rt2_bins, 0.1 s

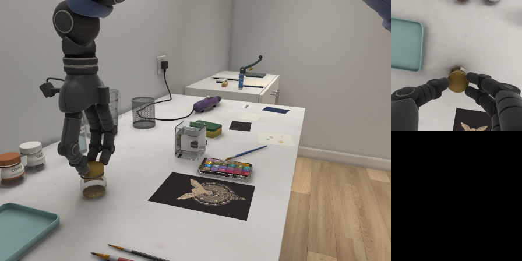R 522 -937 79, 2 0 -100, -99 -15 -2, 31, tips 0 -26 175, 15 27 177, -15 28 177. Camera 949 -542 338, -88 -34 -33, -37 93 2

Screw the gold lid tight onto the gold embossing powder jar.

0 128 128 128 128 128 102 229 128 128 128 128 128 128 128 128 128
